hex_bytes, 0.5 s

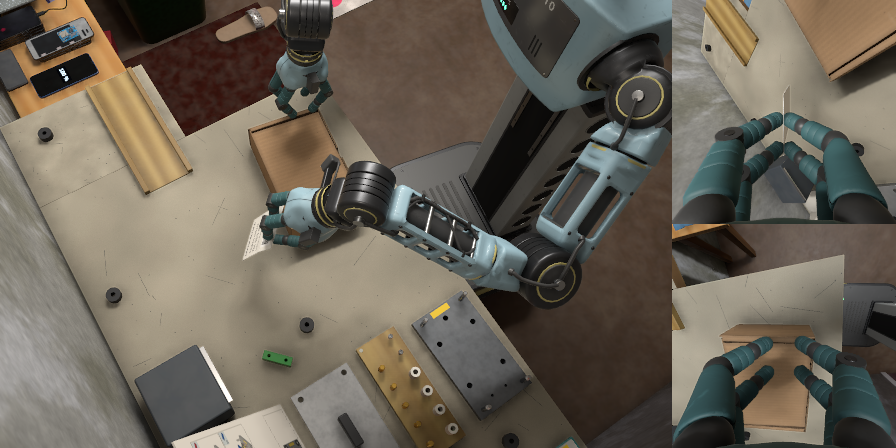R -15 999 664, -6 100 -3, 91 7 40, 22, tips 18 -19 131, 19 19 131, -19 19 131, -19 -19 131. L -43 933 388, -56 82 13, 80 57 -19, 0, tips 18 6 131, 19 -8 131, -19 -7 131, -19 7 131. Base. Camera 1114, 5 92 39, 100 -5 0

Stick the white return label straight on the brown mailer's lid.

800800800800800800CDF800800800800800800800800800800800800B347BE8287EBAA4BCDFFF800800800800800800800800800800800800800800800
